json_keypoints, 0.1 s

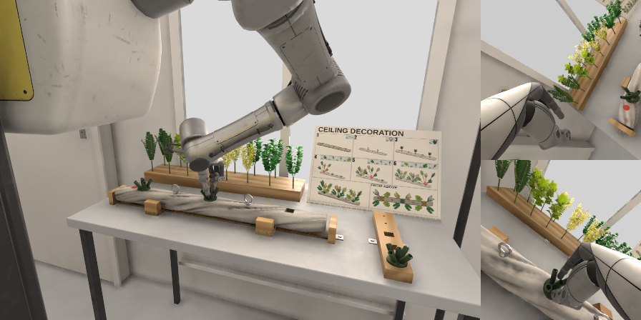R 569 -30 54, 4 -1 -100, 100 -8 4, 12, tips 15 30 134, 17 71 136, 7 47 79, -11 44 70. L 614 390 289, 10 24 -97, -90 44 1, 11, tips 15 -31 134, 17 -70 135, 7 -47 80, -11 -44 71. Base. Camera -234 -334 397, 93 24 -27, 24 -97 0
{"right": {"points": [563.9, -29.5, 173.5, 552.4, -29.1, 53.0, 584.7, -31.8, 54.3], "thumb": [15.2, 30.0, 134.3], "index": [16.9, 70.6, 136.0], "middle": [6.7, 46.7, 78.6], "ring": [-10.8, 43.6, 70.3]}, "left": {"points": [601.6, 361.7, 405.0, 600.2, 397.2, 289.3, 628.2, 383.5, 289.0], "thumb": [15.4, -31.0, 134.0], "index": [16.6, -70.4, 135.3], "middle": [7.1, -46.6, 79.8], "ring": [-11.0, -43.7, 71.2]}, "base": [0.0, 0.0, 0.000]}

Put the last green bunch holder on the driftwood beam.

{"right": {"points": [563.8, -30.4, 181.1, 553.2, -30.1, 60.6, 583.6, -32.7, 61.8], "thumb": [15.1, 30.8, 134.4], "index": [16.6, 70.5, 135.7], "middle": [6.2, 46.6, 79.7], "ring": [-10.8, 43.7, 70.4]}, "left": {"points": [601.6, 361.7, 404.9, 600.2, 397.3, 289.3, 628.3, 383.6, 289.0], "thumb": [15.3, -31.2, 133.9], "index": [16.0, -70.8, 135.3], "middle": [7.1, -46.6, 80.0], "ring": [-11.0, -43.7, 71.3]}, "base": [0.1, 0.0, 0.000]}
